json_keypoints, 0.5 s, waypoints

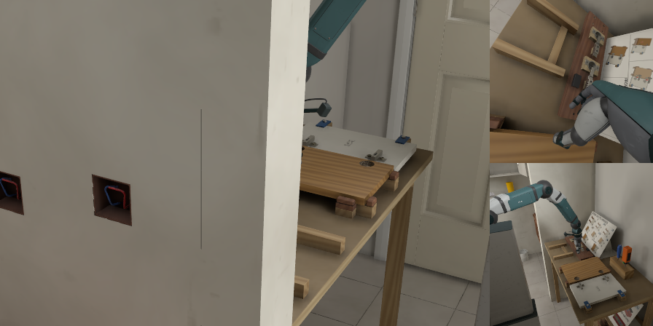R 258 -531 93, -49 10 -86, 77 -41 -49, 38, tips 15 8 124, 15 80 125, 6 44 74. Base. Camera 1699 134 825, -81 -43 -41, -48 88 2
{"arm": {"points": [317.6, -543.3, 197.0, 235.9, -519.0, 107.7, 280.7, -543.2, 79.2], "thumb": [15.3, 8.5, 124.5], "index": [15.1, 79.9, 125.4], "middle": [6.3, 43.8, 74.3]}, "base": [0.0, 0.0, 0.000]}

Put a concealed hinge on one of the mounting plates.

{"arm": {"points": [317.9, -574.7, 212.8, 281.6, -541.2, 101.9, 301.1, -570.7, 92.6], "thumb": [15.2, 21.6, 123.5], "index": [15.2, 64.4, 124.4], "middle": [6.2, 43.7, 74.0]}, "base": [0.1, 0.0, 0.000]}
